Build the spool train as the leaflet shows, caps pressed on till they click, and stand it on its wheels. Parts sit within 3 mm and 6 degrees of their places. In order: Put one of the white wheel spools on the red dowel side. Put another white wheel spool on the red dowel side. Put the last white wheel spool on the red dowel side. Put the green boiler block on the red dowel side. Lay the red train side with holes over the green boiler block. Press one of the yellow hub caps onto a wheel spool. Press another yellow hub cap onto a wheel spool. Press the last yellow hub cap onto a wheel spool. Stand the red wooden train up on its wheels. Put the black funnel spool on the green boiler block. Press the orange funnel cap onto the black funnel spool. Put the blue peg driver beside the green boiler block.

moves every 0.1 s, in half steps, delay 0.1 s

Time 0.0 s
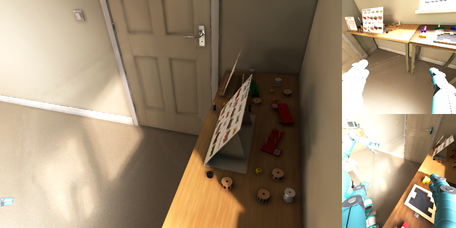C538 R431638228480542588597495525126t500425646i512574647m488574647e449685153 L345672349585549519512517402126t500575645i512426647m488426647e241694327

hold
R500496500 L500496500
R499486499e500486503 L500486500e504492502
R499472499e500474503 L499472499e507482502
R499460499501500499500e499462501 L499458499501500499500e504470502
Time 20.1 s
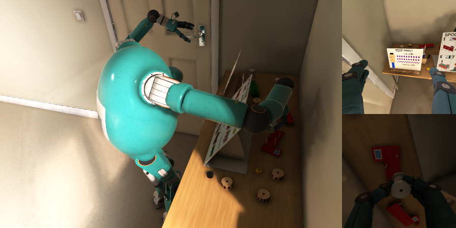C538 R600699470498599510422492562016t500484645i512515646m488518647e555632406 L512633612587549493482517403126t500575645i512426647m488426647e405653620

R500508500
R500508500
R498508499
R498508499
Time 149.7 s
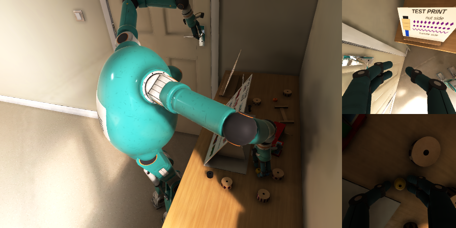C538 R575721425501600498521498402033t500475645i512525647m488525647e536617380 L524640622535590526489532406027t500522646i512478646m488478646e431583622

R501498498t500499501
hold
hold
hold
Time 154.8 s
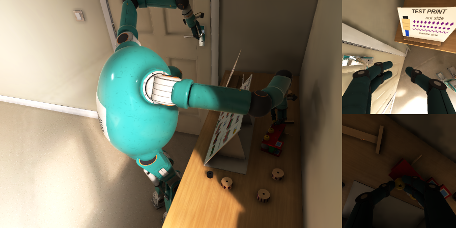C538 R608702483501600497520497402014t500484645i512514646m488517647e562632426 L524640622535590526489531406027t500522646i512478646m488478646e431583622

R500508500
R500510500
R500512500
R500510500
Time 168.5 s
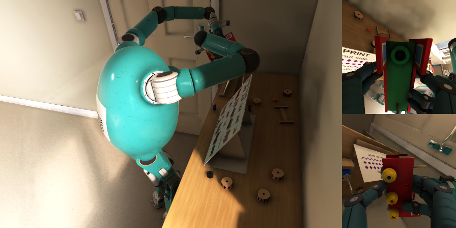C538 R547646573540561569469439572050t500467645i512534646m488533647e561612468 L559645583530557423470430436071t500545646i512458647m488458647e468605620

Lt500496500i500505500m500505500
Lt500496500i500505500m500505500
Lt500496500i500505500m500505500
Lt500495500i500505500m500505500
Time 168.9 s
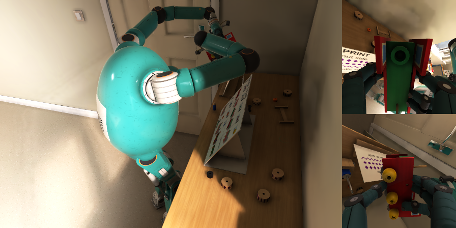C538 R547646573540561569469439572050t500467645i512534646m488533647e561612468 L559645583530557424470430436062t500542646i512463647m488463647e468605620

Lt500495500i500505500m500505500
Lt500495500i500501500m500500499
Lt500494499i500505499m500505499
Lt500484497i500512498m500512498
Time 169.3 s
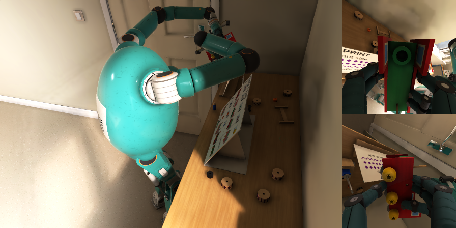C538 R547646573540561569469439572050t500467645i512534646m488533647e561612468 L559645583530557424470430436056t500539646i512465647m488465646e468605620

Lt500474493i500520495m500521496
Lt500472492i500522495m500522495
Lt500470491i500523494m500523494
Li500523494
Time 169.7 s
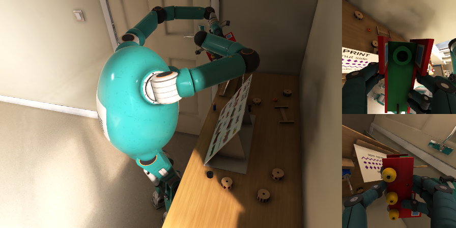C538 R547646573540561569469439573050t500467645i512534646m488533647e561612468 L559645583530557424470430436052t500537645i512468646m488467646e468605620

hold
R500500500t500521494i500482496m500482495
Rt500507499i500494499m500494499
Rt500499500i500501500m500501500
Rt500498500i500502500m500502500
Rt500497500i500503500m500503500
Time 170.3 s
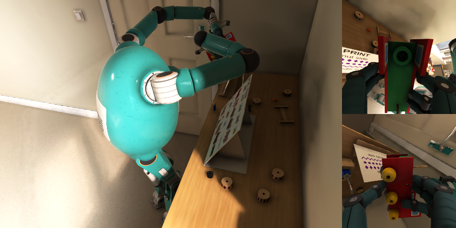C538 R547646573540561569468439573053t500465645i512535646m488535647e561612468 L559645583530557424470430435052t500536645i512468646m488467646e467605620

Rt500497500i500504500m500504500
Rt500493500i500507500m500506500
Ri500505500
hold
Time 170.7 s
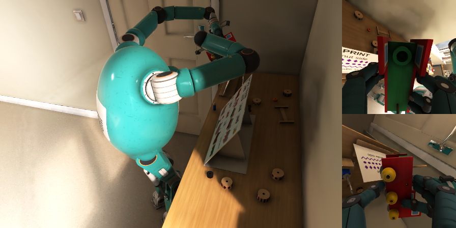C538 R547646573540561569468439572063t500459645i512540646m488540647e561612468 L559645583530557424470430436052t500536645i512468646m488467646e468605620

hold
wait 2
R491486483
R481470465
R474452447499502502500
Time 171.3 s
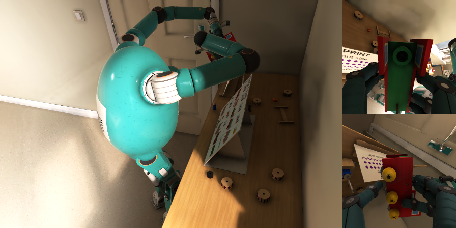C538 R546645571540561569468439572068t500457645i512542646m488541647e561612467 L559645583530557424470430436052t500536645i512468646m488467646e468605620

R474444435496506507500
R502448431488516521500
R532458431478526536500
R552466433477534542500
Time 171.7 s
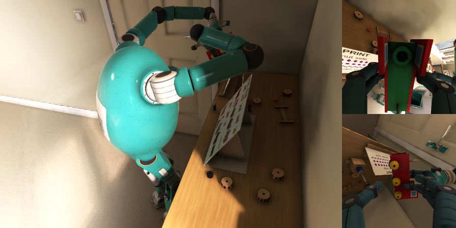C538 R543634558539566564477439576068t500457645i512542646m488541647e562603459 L559645583530557424470430436052t500536645i512468646m488467646e468605620

R562470437482542541500 L496498502502500501500
R568476438489548533500 L480492509506498501500
R572476436496550526500 L462482521513498501500
R568480438498546520500 L439472531525496501500
